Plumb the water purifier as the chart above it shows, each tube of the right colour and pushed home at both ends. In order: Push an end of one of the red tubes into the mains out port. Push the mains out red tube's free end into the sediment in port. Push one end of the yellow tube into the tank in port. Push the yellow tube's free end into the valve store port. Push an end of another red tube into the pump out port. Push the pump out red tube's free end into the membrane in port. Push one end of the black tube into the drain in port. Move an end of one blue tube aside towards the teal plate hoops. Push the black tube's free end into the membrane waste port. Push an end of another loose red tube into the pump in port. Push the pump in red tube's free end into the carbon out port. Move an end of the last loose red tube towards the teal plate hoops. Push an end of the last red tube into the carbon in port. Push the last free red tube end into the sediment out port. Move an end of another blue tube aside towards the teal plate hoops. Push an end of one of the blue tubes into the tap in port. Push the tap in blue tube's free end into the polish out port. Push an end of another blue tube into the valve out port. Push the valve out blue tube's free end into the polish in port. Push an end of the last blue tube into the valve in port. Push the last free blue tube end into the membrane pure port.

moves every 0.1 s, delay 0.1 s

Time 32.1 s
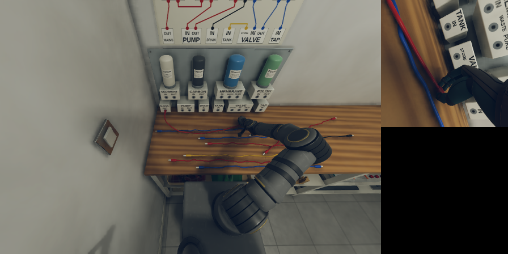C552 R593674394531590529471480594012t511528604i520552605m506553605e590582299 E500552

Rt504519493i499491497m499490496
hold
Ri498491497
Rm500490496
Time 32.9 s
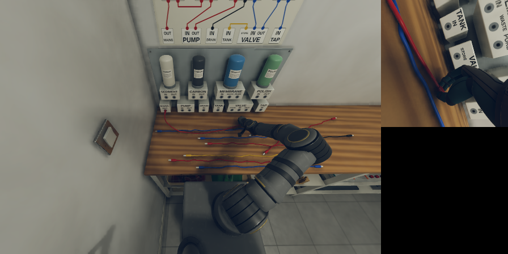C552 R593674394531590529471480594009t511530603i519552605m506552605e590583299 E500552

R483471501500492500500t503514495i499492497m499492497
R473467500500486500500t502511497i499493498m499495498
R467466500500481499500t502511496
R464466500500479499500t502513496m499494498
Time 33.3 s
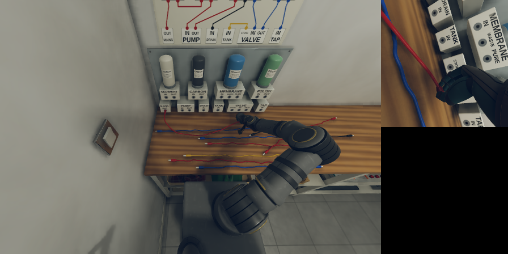C552 R585664394528590532460480590010t512529604i519552605m505551605e588577296 E500552

R464466500500478499500t503515494i499492497m500493497
R463466500500478499500t503517494i499491497m500492497
R461467500501479499500t503518493i499490496m500492496
R458468500501479500500i499489496m499491496
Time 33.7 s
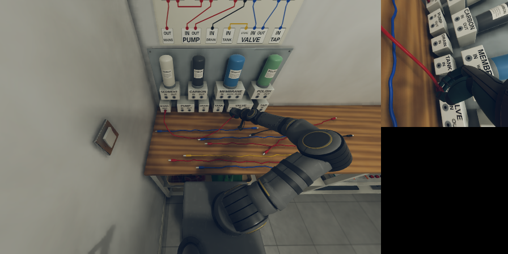C552 R571651394520590539437481575009t512530604i520552605m506550605e589574291 E500552

R452470500500479500500t502515494i499491497m499492497e496495501
R448473500500480500500t502513496i499492498m499493498
R443478501500483499500t502512496i498493498m500494498
R442483501500485500500
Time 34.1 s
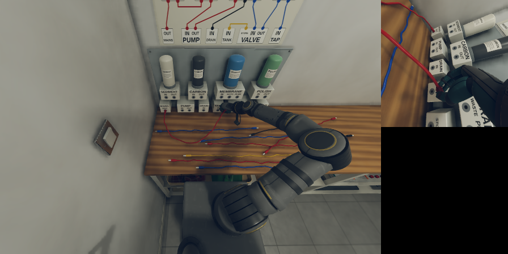C552 R553640394509590543419481556009t512529604i520551605m505550605e588572290 E500552

R440487501500487500500
R440489501501488500500
R439490500501489500500
R439491500500489500500
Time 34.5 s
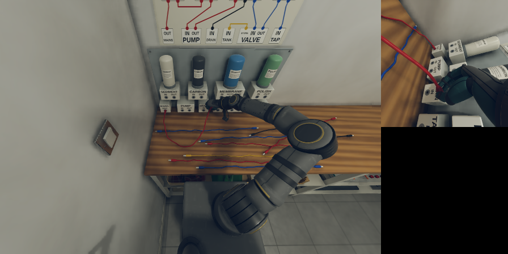C552 R530635394503589545411482541009t512529604i519551605m506550605e582569296 E500552

R439491500500489500500
R440491501500489500500
R440491501501489500500
R440490501501489500500
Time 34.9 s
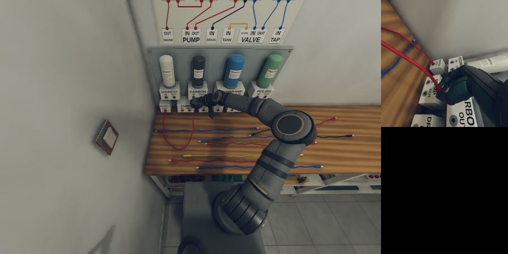C552 R507632394497589545406482528009t512529604i519551605m506550605e573568303 E500552

R439490500501489500500
R440490500500490500500
R440491501500490500500
R441492502500490500500t502515495i499491497m499494497
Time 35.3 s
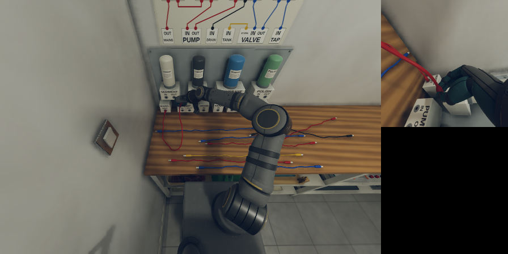C552 R484628394491589545403483515009t512529604i519551605m506550605e562569311 E500552

R447495506501490500500t502517494m499493497
R456499511501492500500t502519492i499489496m499492496
R472504518501495500500
R486509522i498490496
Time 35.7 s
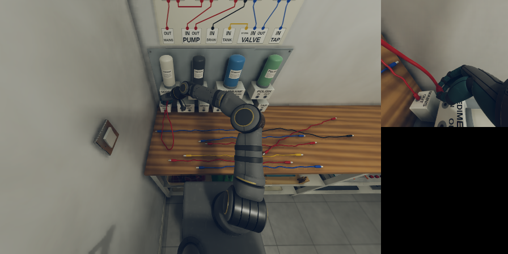C552 R465627397486589543402483503009t511530604i520551605m505550605e548575318 E500552

R496511523t503518493m499491496
R500511520
R501507513
hold
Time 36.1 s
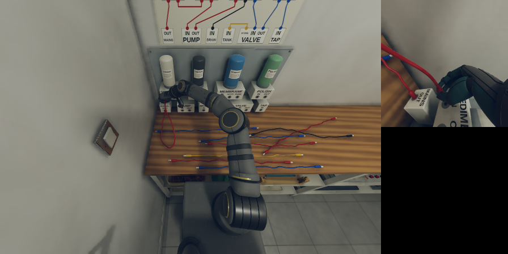C552 R462631405485589544401483502009t510530603i520551605m505551605e541584323 E500552

Rt504515495i499491497m500492497
Rt503512496i499493497m500493497
hold
hold
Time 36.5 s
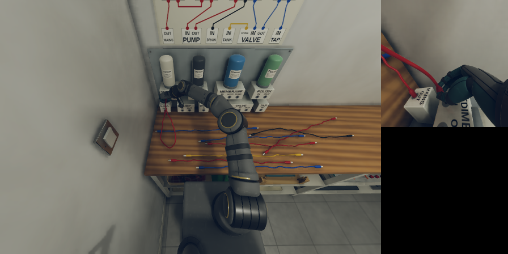C552 R462632405485589544401483502009t511529604i520551605m505551605e540586323 E500552

hold
hold
R502498500
hold
hold
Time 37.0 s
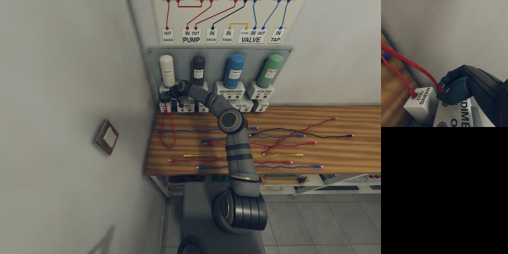C552 R463632405485589544402483502009t511529604i520551605m505551605e540586323 E500552

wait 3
R500500501
R500499502500501500500
R500499504
R500499505
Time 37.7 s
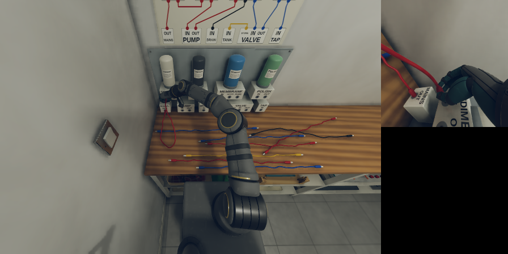C552 R463632406486589544402483502009t511529604i520551605m505551605e540586323 E500552

R500500505
R500500505
hold
hold
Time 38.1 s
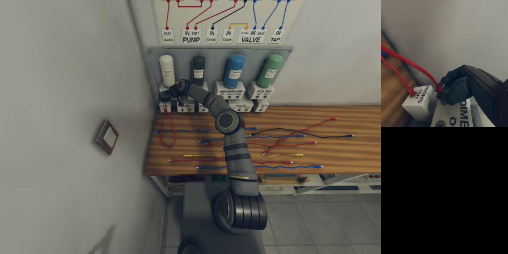C552 R462631408486589544402483503009t511529604i520551605m505550605e538587324 E500552

hold
Rt503514495i498492497
Rt503513496i499492498m500494498
Rt503514495
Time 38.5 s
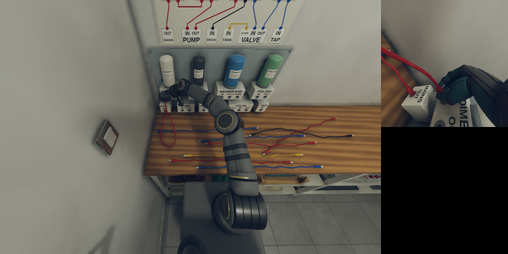C552 R462631408486589544402483503009t512529604i520551605m505550605e538588324 E500552

Rt503516494i499491497m500493497
Rt502513495i498492497m500494497
Rt502513496
Rm500494498
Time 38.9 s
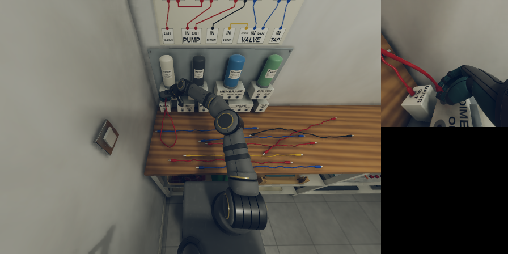C552 R462631408486589544402483503009t512529604i520551605m505550605e538588324 E500552

Rt502514495
Rt503516494i499491497m500493497
Rt503518493i498490497m499492497
Rt503519492i498489496m499492496
